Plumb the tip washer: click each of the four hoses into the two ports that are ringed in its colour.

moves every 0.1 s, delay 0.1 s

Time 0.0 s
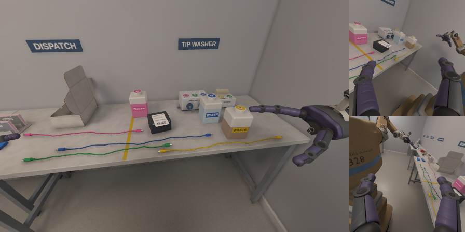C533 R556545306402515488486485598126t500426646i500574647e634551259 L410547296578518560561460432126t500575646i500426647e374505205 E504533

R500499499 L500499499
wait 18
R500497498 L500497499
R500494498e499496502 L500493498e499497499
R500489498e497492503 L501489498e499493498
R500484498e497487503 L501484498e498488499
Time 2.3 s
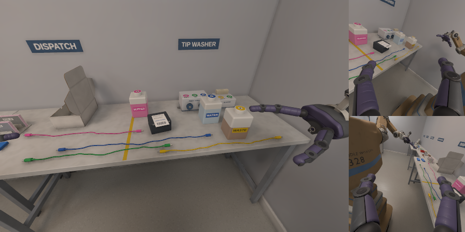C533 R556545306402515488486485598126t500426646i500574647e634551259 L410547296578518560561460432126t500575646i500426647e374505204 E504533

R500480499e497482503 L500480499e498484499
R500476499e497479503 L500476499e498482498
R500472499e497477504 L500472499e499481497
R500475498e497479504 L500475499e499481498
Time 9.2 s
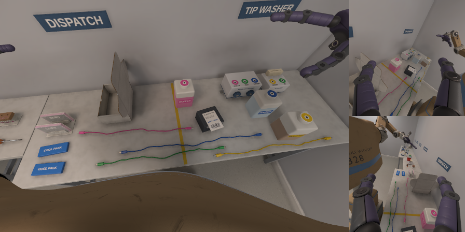C560 R559535314401515491489485598126t500426646i500574647e631543269 L412537309580518557559460430126t500575646i500426647e371499215 E506560

hold
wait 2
R498504499501500498500t500506500i500493500 L499504504498498495500t500493500i500507500
R497510500502499496500t500512500i500488500 L497510510496495489500t500488500i500512500
R495517501502499493500t500511500i500489500e501492500 L494517518494491483500t500489500i500512500
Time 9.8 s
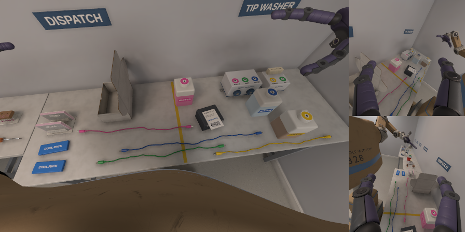C560 R559536315402516491489485598126t500427646i500572647e631543269 L412538310580517558559458431126t500573646i500428647e370500216 E506560

R494524501502500491500t500509499i500490499e504491497 L491523523492488479500t500491500i500511500
R495532501502500489500t500507500i500489500e505490496 L488531527490485476500t500493500i500511500
R497539501502500487500t500506500i500489500e504489496 L487537530488483474500t500495500i500511500
R499544501502501486500t500506500i500488500e504491496 L486541530486481474500t500495500i500511500
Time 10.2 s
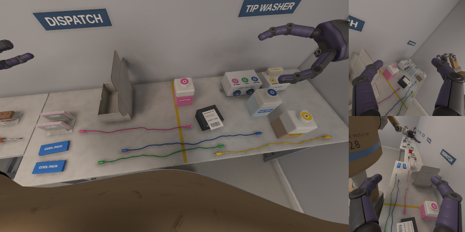C560 R556547315404528491486483598100t500441646i500557647e632540268 L408548320572502569553434446100t500559646i500443647e363513223 E506560

R500545500502501487500t500506500i500489498e503494497 L485542528485480475500t500494500i500511498
R501548499502501486500t500507500i500489493 L483543525485479477500t500493499i500511493
R501549499502501486500t500508500i500488487 L482544523485479478500t500492500i500512488
R501552499502501485500t500508499i500488486 L481545521485478478500t500492499i500512486
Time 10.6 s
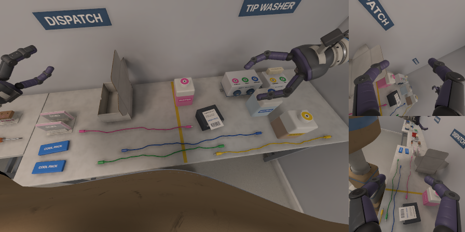C560 R556569316413548493483484597074t500450646i500541643e633539267 L400568334547495588532408478074t500551646i500459643e359530239 E506560

R502553499502501484500t500508495i500489490 L480545519486478478500t500492496i500511490
R502553498503501483500t500508492i500489496 L479545516486477478500t500492492i500511495
R502552497504501483500t500509489i500491499 L479544512486476478500t500491489i500509498
R503552497504500483500t500512488i500494499 L480544509487475477500t500488488
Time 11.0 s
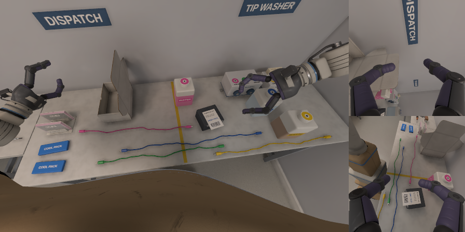C560 R557590316424564495481485597053t500459642i500528631e631542268 L392585342522502598507400501053t500541642i500472631e360539249 E506560

R503551497504500483500t500510492 L482544507488475477500t500490492
R503550498505500483500t500507496i500499500e491510509 L484544504489474476500t500492495
R503547498506499483500t500505499 L486543501490474475500t500495498i500501500
R504544498507499483500t500505499 L489542497491474475500t500495499
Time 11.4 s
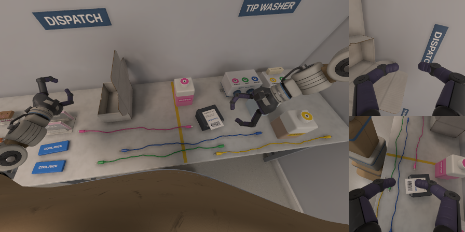C560 R558613316442581499476484596034t500472631i500523630e628547271 L383605345490517598470406514034t500529631i500477630e364550259 E506560

R503541497506500484500t500505500 L493540494491473476500t500496500
R503540497506500485500t500503500 L497541491492472476500
R502536498506500485500 L501540489494472476500
R502535496506500485500 L505539486495472477500t500499500
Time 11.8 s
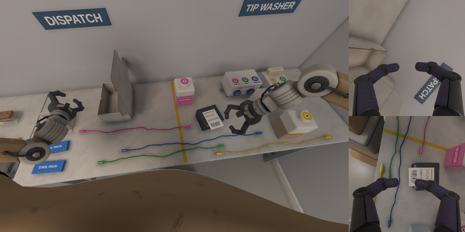C560 R560631315461592506471482594029t500477630i500523631e623553274 L379623343465536586435425505029t500523630i500478630e370559265 E506560

R502532496506500486500 L509536483495472478500
R502530495506500486500 L514534480496471478500
R501529493505500486500 L517532477497470479500
R501527492504501486500e478513511 L520530473498469481500
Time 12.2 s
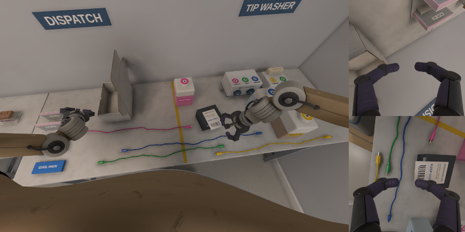C560 R561648314484598515466480592029t500477630i500522631e615562277 L383642335447558562416453473028t500523630i500478630e376570266 E506560

R500526490503501486500 L521527470499469482500
R500524489502501486500 L524526466500468483500
R499523487502500486500 L525524464501468485500
R498520487501500486500 L525520464502469488500
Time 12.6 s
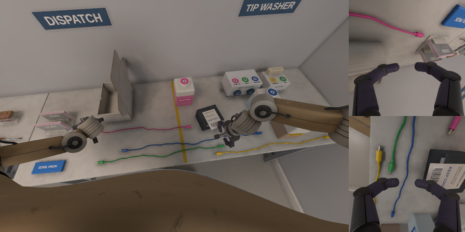C560 R562659310504598518463484592029t500477630i500522631e604568281 L392655322442573536428474436028t500523630i500478630e386584259 E506560

R498517487500500486500 L524516465503471490500
R497514489500500486500 L522513465503473491500
R497512490500500487500 L520512464504475492500
R497509490501499487500 L519511462505476492500
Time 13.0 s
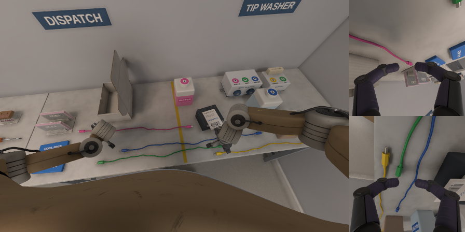C560 R561666306521596519461490591029t500477630i500522631e593573283 L400662309442580517453484413028t500523630i500478630e392589258 E506560

R498507492501499487500 L517510462505477492500
R499504495501499488500e465505502 L513508465504480493500
R499503497501499490500e468502502 L512507468504483494500
R500500499501499492500 L509505473504487495500
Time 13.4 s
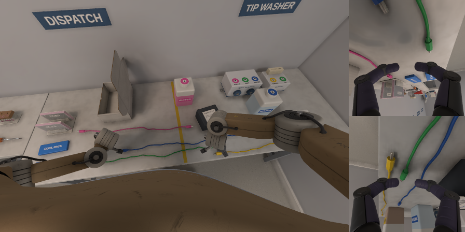C560 R561669303537591520458497591029t500477630i500522631e579577284 L408667293448585504483495402028t500523630i500478630e394592253 E506560

R501500499501499493500 L507503478503490496500
R501499499501499495500e485499501 L505502484501493497500
R501499499501499497500 L504501488501495498500
R501498500
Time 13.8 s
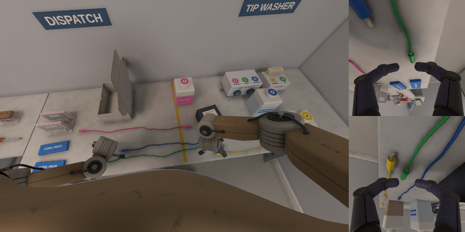C560 R561670303546586522457500590029t500477630i500522631e570578284 L411670284453588500499500400028t500523630i500478630e394593248 E506560

hold
hold
hold
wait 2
R501498498 L501497498
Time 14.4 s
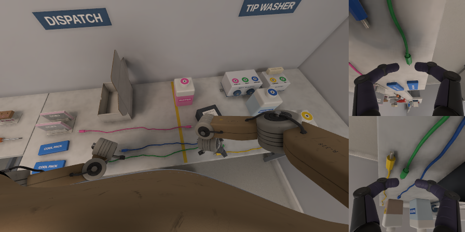C560 R561670304547585523456500590029t500477630i500522631e569577284 L411670282454589500501500400028t500523630i500478630e394593247 E506560

hold
hold
hold
L502508498500498505500
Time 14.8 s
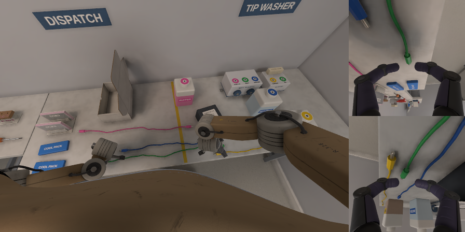C560 R561669303547585523456500590029t500477630i500522631e569577284 L411669282454589500501500400028t500523630i500478630e394593247 E506560

R501499498 L503516498500496510500
L503516500500497508500t500497499i500505498
L502513500t500497500i500503500
R501499499 L501510499t500497499i500505498
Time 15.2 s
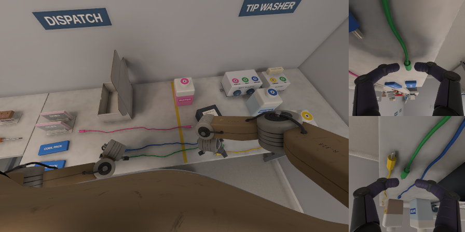C560 R561669303547585523456500590029t500477630i500522631e569578284 L412676282446584498504500400024t500521629i500480630e400596250 E506560

L501507498500500500500t500499501i500500501
Lt500498499i500505498
L501500499t500502501i500499501
Lt500499500i500503500
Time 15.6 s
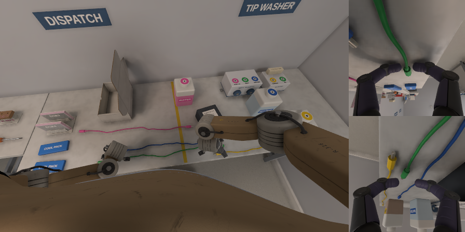C560 R561670303547585523456500590029t500477630i500522631e569578284 L412678282445584497505500400018t500519629i500483629e403598248 E506560

Lt500501502i500497502
Lt500497502i500503502
Lt500496501
Lt500496501i500504501
Lt500497501i500504501
Lt500497501i500504501
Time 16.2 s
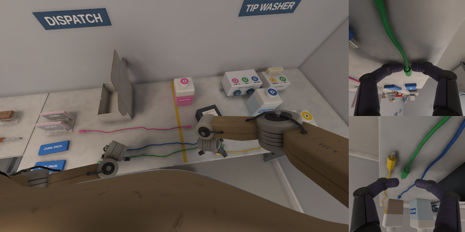C560 R561670303547585523456500590029t500477630i500522631e569578284 L412678282446584497505500400011t500515629i500487630e403598248 E506560

Li500504501
Lt500497501i500504501
Lt500497501i500504501
Lt500497501i500505501
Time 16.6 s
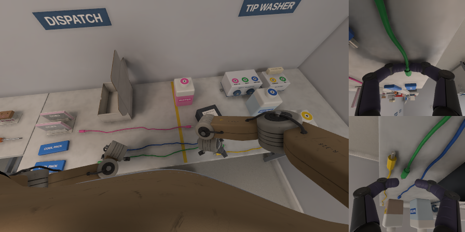C560 R561670303547585523456500590029t500477630i500522631e569578284 L412678282446584497505500400004t500512629i500491630e403598248 E506560

Lt500496500i500505500
Lt500496500i500505500
Lt500499499i500503498
Lt500495497i500509495
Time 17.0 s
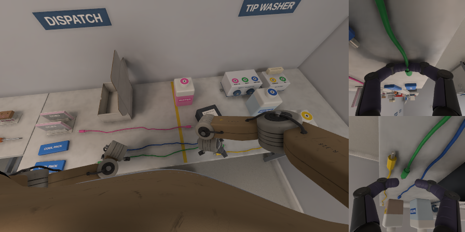C560 R561670303547585523456500590029t500477630i500522631e569578284 L412678282446584497505500400001t500510630i500492631e403598249 E506560

Lt500491494i500515490
L500500499t500490494i500516490
L500497499
L500493499
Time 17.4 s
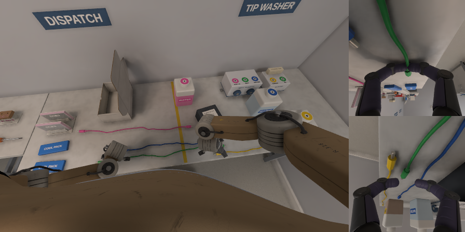C560 R561670303547585523456500590029t500477630i500522631e569578284 L412678282446584497505500400000t500509629i500493630e403598248 E506560

L500489499t500492496i500513492
L500489499t500495497i500509495
L501492499t500496498i500508496
hold
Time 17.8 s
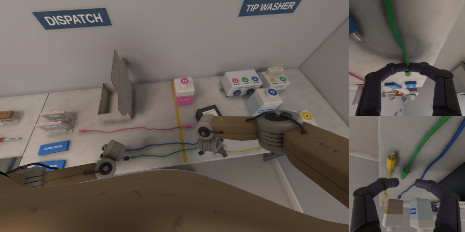C560 R561669303547585523456500590029t500477630i500522631e569578284 L412675282446584498504500400000t500510629i500493630e400596250 E506560

hold
hold
R494498498499499501500e493496503 L493498497
R486498497499498502500e488493505 L485497496
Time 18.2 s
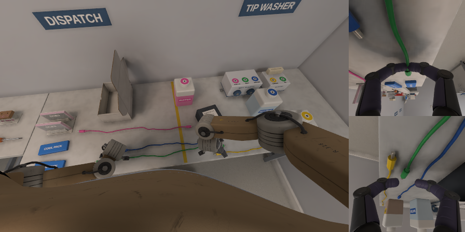C560 R561670303547585523456500590029t500477630i500522631e569578284 L412675282446584498504500400000t500510630i500493631e400596251 E506560

R478498496498498503500 L477496496
R473498495498497504500 L472496495
R474498496498497505500 L474496496
R479498496498497504500 L478496496
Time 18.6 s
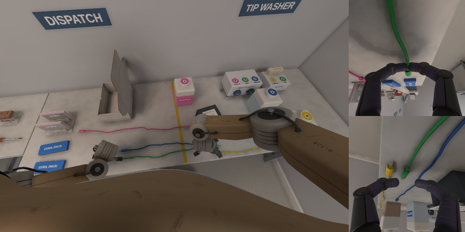C560 R553669302543588522453500588029t500477630i500522631e564576285 L403674281446584497504500400000t500510630i500493631e395594246 E506560

R486498497498498503500 L485497497
R491499497499499502500 L490498498
R495499499 L495498498
hold
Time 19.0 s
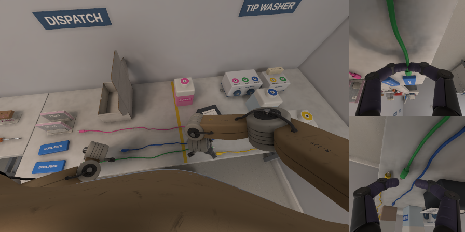C560 R545669301538590521451500587029t500477630i500522631e561575285 L396673280446584497505500400000t500510630i500493631e393593240 E506560

hold
hold
R500505499500498501500t500499500
R498510498499497502500
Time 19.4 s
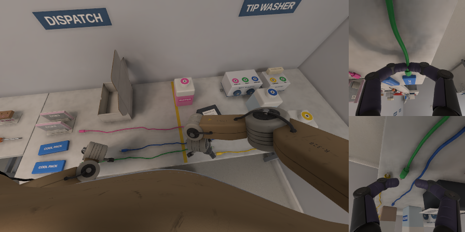C560 R545669301538590521450500587029t500477630i500522631e561576284 L395673279446584497504500400000t500510630i500493631e393593240 E506560

R498511498499497502500
R499509499i500499500
R500509499500499501500t500503499i500495498
R500511499t500503500i500497500
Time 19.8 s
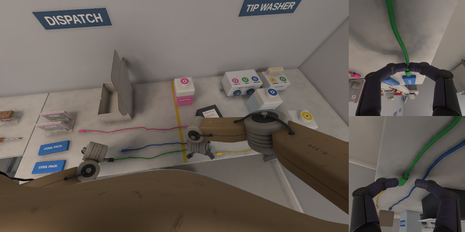C560 R544674301535591521448500585029t500476630i500522631e561577283 L395673280446584497504500400000t500510630i500493631e393593240 E506560

R500510499t500504499i500495498
R501507499t500501501i500500501
R501504499t500502499i500495498
Rt500500501i500502501
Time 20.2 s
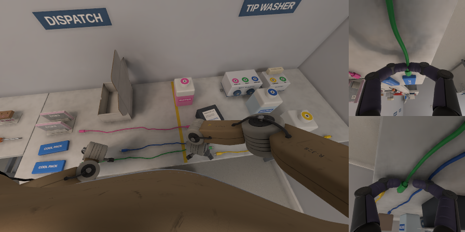C560 R544678301535591521447500585021t500480630i500518630e560579282 L395673280446584497504500400000t500510630i500493631e393593240 E506560

Rt500499501
hold
Rt500504501i500496501
Ri500496501
hold
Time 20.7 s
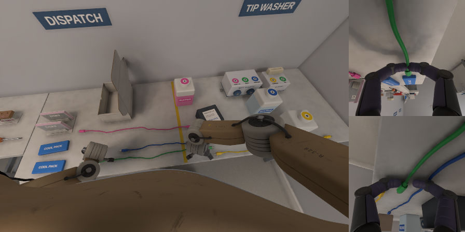C560 R543678301535591522447500585018t500482629i500517630e560579282 L395673280446584497504500400000t500510630i500493631e393593240 E506560

Rt500503501i500496501
Ri500496501
Rt500502501i500496501
Rt500503500i500495500
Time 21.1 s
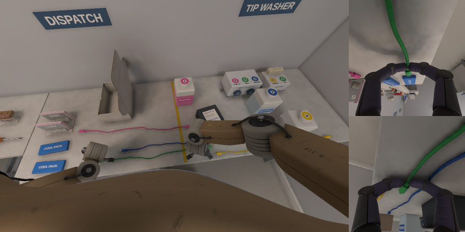C560 R543678301535591522447500585008t500487630i500512630e560579282 L395673280446584497504500400000t500510630i500493631e393593240 E506560

Rt500503500i500495500
Rt500503500i500495500
Rt500503501i500496501
Rt500504501i500495501
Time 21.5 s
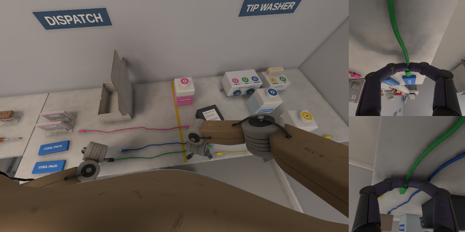C560 R543678301535591522447500585003t500489630i500508630e560579282 L395673280446584497504500400000t500510630i500493631e393593240 E506560

Ri500498500
Rt500503498i500494497
Rt500507495i500487492
Rt500510493i500483488
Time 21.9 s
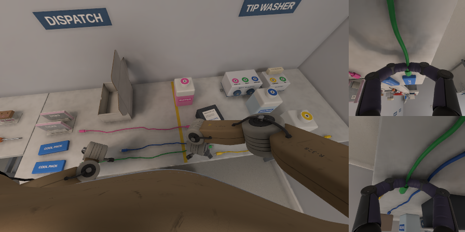C560 R543678301535591522447500585001t500490630i500508631e560579282 L395673280446584497504500400000t500510630i500493631e393593240 E506560

Ri500483490
R501498498
R501495498i500484490
R502491498t500508495i500486491
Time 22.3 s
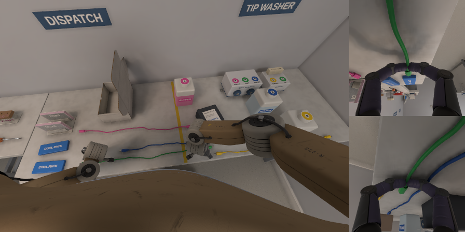C560 R543678301535591522447500585000t500491629i500507630e560579282 L395673280446584497504500400000t500510630i500493631e393593240 E506560

R501489499t500505497i500490495
R501490500t500504498i500492496
hold
hold
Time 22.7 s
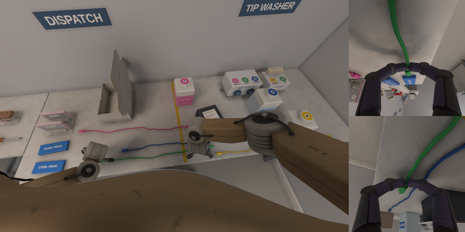C560 R544675301535591522447500585000t500490630i500507631e561578283 L395673280446584497504500400000t500510630i500493631e393593240 E506560

hold
hold
hold
hold
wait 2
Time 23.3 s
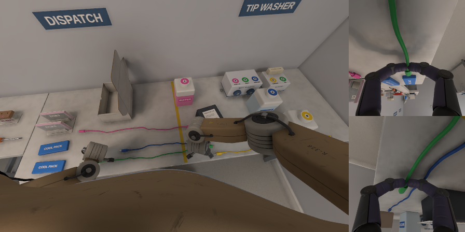C560 R544675301535591521447500585000t500490630i500507631e561577283 L395673280446584497504500400000t500510630i500493631e393593240 E506560

hold
hold
hold
hold
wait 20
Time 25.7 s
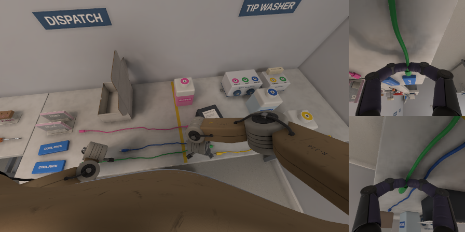C560 R544675301535591521447500585000t500490630i500507631e561577283 L395673279446584497504500400000t500510630i500493631e393593240 E506560

hold
hold
hold
hold
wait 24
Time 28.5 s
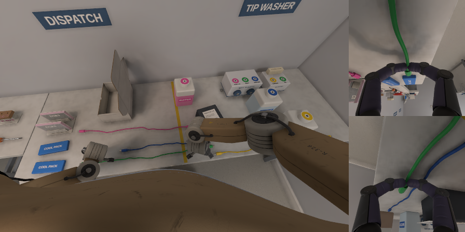C560 R544675301535591521447500585000t500490630i500507631e561577283 L395673280446584497504500400000t500510630i500493631e393593240 E506560

hold
hold
hold
hold
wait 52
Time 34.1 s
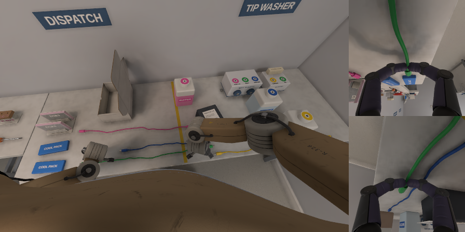C560 R544675301535591521447500585000t500490630i500507631e561577283 L395673279446584497504500400000t500510630i500493631e393593240 E506560

hold
hold
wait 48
Rt500507496i500488493 Lt500493496i500512493
Rt500508495i500486491 Lt500492495i500513492e496497495
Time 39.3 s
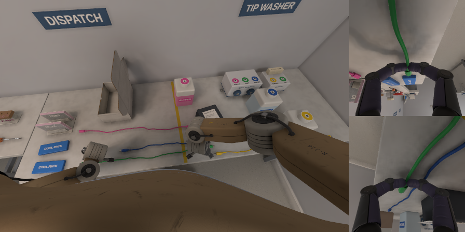C560 R544675301535591521447500585000t500490630i500507631e561577283 L395673279446584497504500400000t500510630i500493631e393593240 E506560

Li500514491e493495491
Rt500509495 Lt500491494i500515490
Lt500491495i500514491e496497492
L501498500
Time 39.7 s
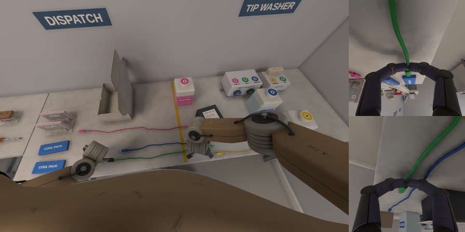C560 R544675301535591521447500585000t500490630i500507631e561578283 L395673279445584497504500400000t500510630i500494630e390591237 E506560

Lt500491494i500515490e498498493
Lt500492495i500514491
Lt500491494i500515490
Lt500492495i500514491e502502496
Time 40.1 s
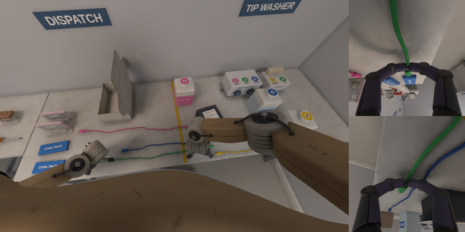C560 R544675301535591521447500585000t500491630i500507631e561578283 L395673280445584497505500400000t500510630i500494630e390591236 E506560

hold
R501498499 L500498499e505504499
Le508505502
L500498499500500500500t500491494i500515490e508505505
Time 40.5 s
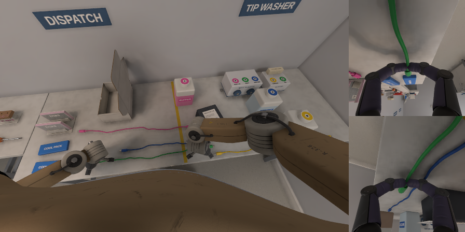C560 R544674301535591522447500585000t500491630i500507631e561577283 L395673280446584497505500400000t500510630i500494630e390591235 E506560

Lt500489493i500518488e507506507
R501498499 L501498499t500492495i500514491e509507507
R501490499500501501500 L504490500500499499500e513509496
R502480502500502503500e510489511 L510481502501498498500e519511485
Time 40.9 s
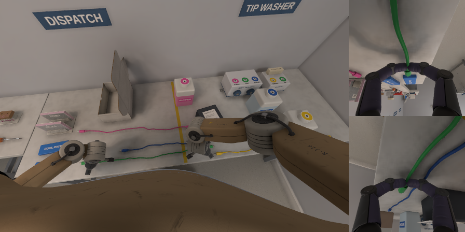C560 R544675301535591521447500585000t500491630i500507631e561577283 L395673280446584498505500400000t500510630i500494630e393593237 E506560

R506474508499505507500e520480518 L524479507503496495500e529514483
R509472514499509511500t500509494i500484490e530472521 L539482512506493492500t500490494i500516489e537516489
R509470517498512513500t500511492i500482487e535468520 L549482514507491490500t500488492i500519487
R508469518498512514500t500513491i500479485e536471514 L550481513507492490500
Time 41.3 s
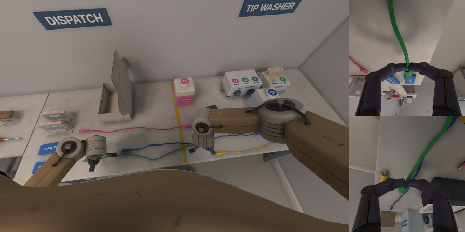C560 R545664305525595518456495590000t500491630i500507631e574566292 L407665284454589499513505401000t500510630i500494630e410600230 E506560

R507467518498511513500t500515490i500477483 L550480512507493490500t500491494i500515490
R506466518499511513500t500513491i500479485 L550479511507493490500
R505466517499511513500t500514490i500477483 L549478510508494489500t500491495i500514491
R506465519499511513500t500512493i500481487 L550476510508494489500
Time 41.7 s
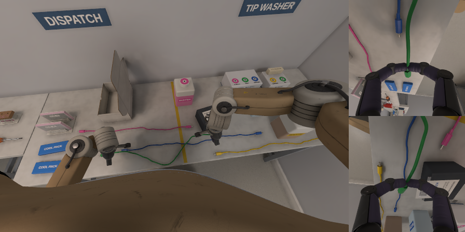C560 R547652312512598513471491595000t500491630i500507631e585559294 L425658289466594503523511403000t500510630i500494630e421603229 E506560

R506465520499511512500t500509494i500485490 L548475510508494489500t500490494i500515490
R505465520500511512500t500508495i500486491 L547474512509495488500t500491495i500514491
R504466520500510512500 L545473512510495488500e524501505
R503465521500510512500 L544471513511495488500e523500507
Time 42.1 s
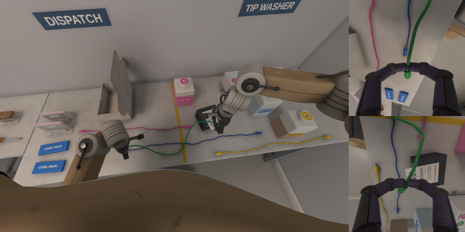C560 R549636322494599512490488599000t500491630i500507631e599550292 L448647295483598514535519408000t500510630i500494631e435604230 E506560

R503465522500511512500 L543470515511494487500
R504465522500511512500 L541469517511494486500
R504466522500510512500 L539469518511494486500
R503466522501509512500e512487496 L537467518512494486500
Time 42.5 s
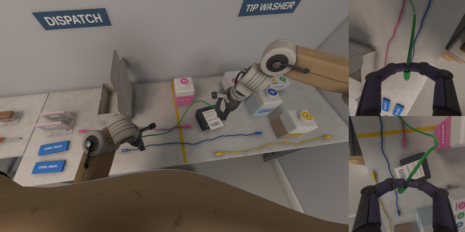C560 R549624330480597513506488599000t500491630i500507631e605545291 L465636302497596527545525415000t500509630i500494631e441603232 E506560

R503466523501509512500e510488496 L536466519512495485500
R503468522501509512500e509489496 L533466520512495485500
R503468522501509512500 L531465521512495485500
R503469521501509512500 L530465521511495485500
